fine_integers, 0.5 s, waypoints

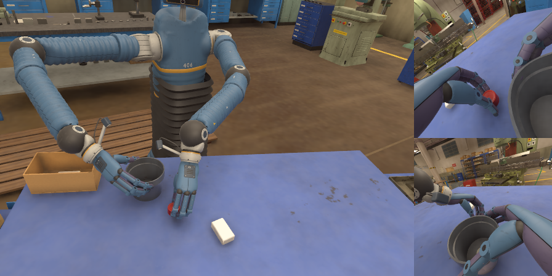R 796 -476 950, 7 81 -58, 100 -8 0, 116, tips 15 -38 132, 23 104 142, 6 101 142, -10 97 138. L 916 -415 893, -1 -23 -97, -94 33 -7, 40, tips 15 -12 144, 23 -68 142, 6 -67 142, -10 -62 137. Camera 1412 -626 1540, -70 43 -57, 47 88 8
79649,-47560,94986,-17217,-15895,-8945,11620,1524,-3830,13225,2259,10378,14241,568,10113,14245,-976,9722,13770,91589,-41496,89332,17220,-24413,2792,4030,1485,-1204,14413,2336,-6815,14225,596,-6654,14214,-1016,-6211,13746

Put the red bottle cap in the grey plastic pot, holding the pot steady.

79657,-47558,94944,-17206,-15885,-8947,11094,1466,-2637,13815,2258,9278,14341,594,8964,14229,-1076,9622,13770,91686,-41512,91947,17223,-24412,2788,2530,1477,-1558,14431,2310,-6405,14165,595,-6567,14193,-1019,-6188,13747
